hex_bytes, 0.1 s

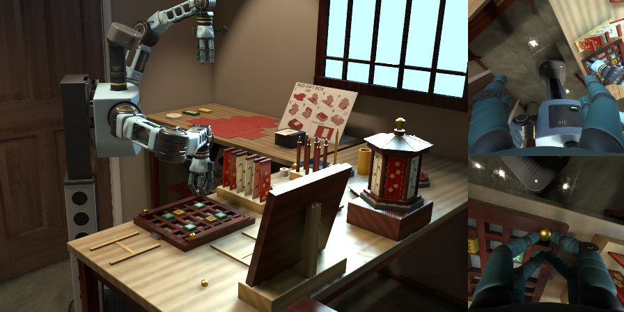R -110 709 1784, 0 100 0, 51 0 86, 13, tips 19 -16 130, 19 13 130, -19 6 131, -19 -6 131. L -113 262 2104, 0 100 0, 19 0 -98, 112, tips 19 66 131, 19 -66 131, -19 -66 131, -19 66 131. Base. Camera 765, 0 30 95, 100 -2 0

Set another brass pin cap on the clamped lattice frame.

7FC80181280080A7FAFFF80080080080081780C8008138098007ED807800800800800800800000800800800800800800800800800800800800800800800
